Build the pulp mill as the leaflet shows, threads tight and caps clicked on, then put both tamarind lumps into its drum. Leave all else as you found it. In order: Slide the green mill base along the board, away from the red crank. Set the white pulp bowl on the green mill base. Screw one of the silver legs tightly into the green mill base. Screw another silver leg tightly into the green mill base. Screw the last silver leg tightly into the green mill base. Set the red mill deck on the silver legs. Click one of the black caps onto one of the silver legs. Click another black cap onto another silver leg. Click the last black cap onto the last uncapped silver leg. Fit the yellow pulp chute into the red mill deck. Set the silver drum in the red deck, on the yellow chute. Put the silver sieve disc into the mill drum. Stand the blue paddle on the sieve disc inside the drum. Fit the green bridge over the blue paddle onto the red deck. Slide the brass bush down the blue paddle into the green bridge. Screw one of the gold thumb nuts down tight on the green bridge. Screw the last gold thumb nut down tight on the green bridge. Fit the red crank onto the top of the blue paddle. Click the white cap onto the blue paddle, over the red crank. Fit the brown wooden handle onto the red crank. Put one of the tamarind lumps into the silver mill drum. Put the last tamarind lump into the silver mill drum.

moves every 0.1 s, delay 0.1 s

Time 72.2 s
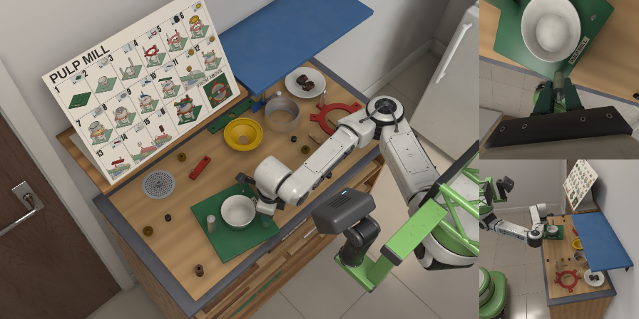C558 R525815399500600500533500594023e600754441

R500506500e500500500
R500505500
R500504500
R500504499
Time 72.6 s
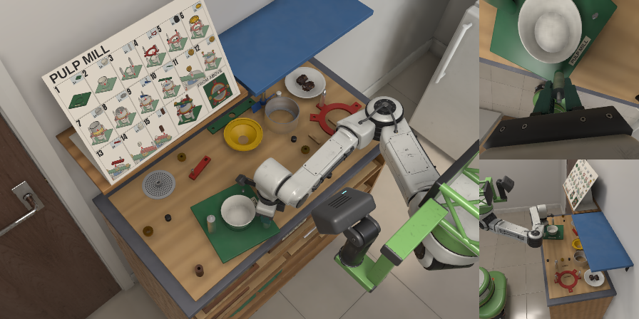C558 R526817399500600500533500594023e601755441

R500503500
hold
R500499500
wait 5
R500500499500514500500
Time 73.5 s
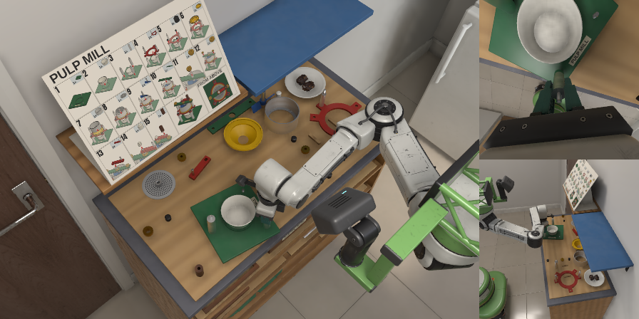C558 R526818399500600500533500594023e601755440

R500500499500530500500
R499501499500543500500
R500501500500550500500
R500501500500554500500e502510499
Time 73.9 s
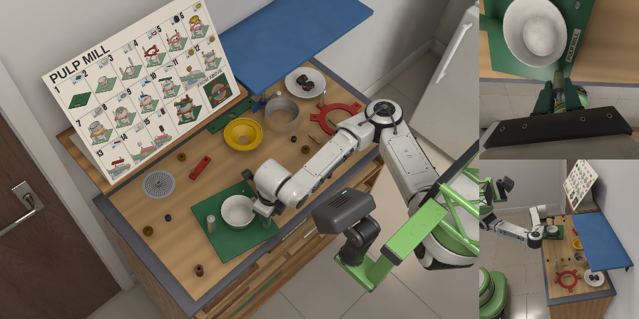C558 R526818399500600500565500576023e601758440

R500501500500555500500
R500501500500556500500
R500501500500556500500e501511498
R500500500500555500500
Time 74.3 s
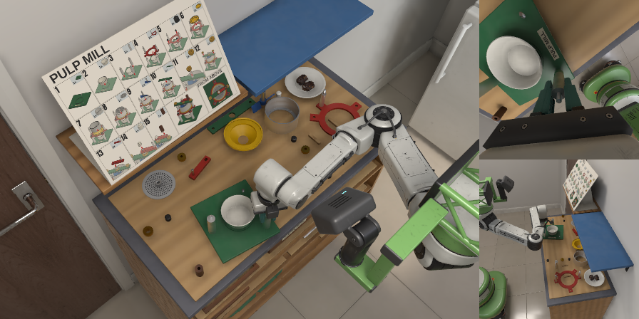C558 R525818399500600500600500508023e601762439

R500500500500555500500
R500500500500555500500
R500500500500555500500e502512498
R500500500500555500500e501506499
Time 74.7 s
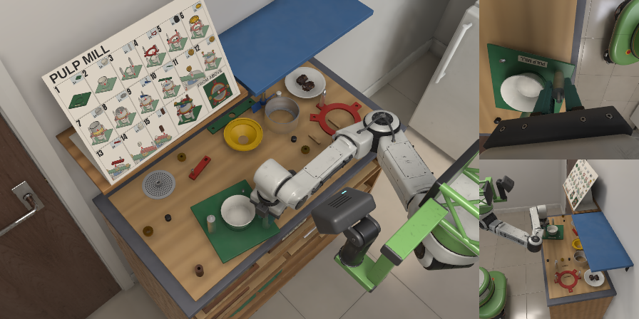C558 R525818399500600500575500434023e601768438

R500500500500555500500e500493502
R500500500500555500500
R501500500500555500500e501505499
R501500500500556500500e502506499
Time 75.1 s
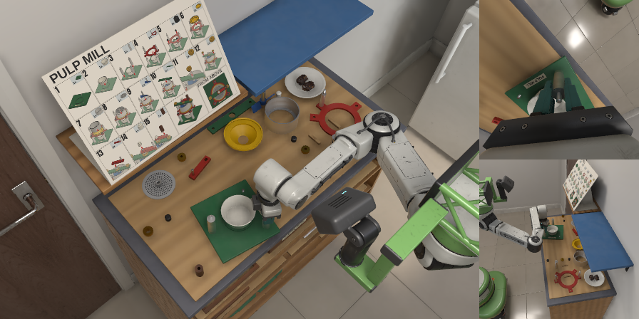C558 R525818399500600500506500400023e601768438

R501500500500556500500e499494501
R501500499500555500500e500496501
R501500499500555500500
R501500499500555500500e500500500
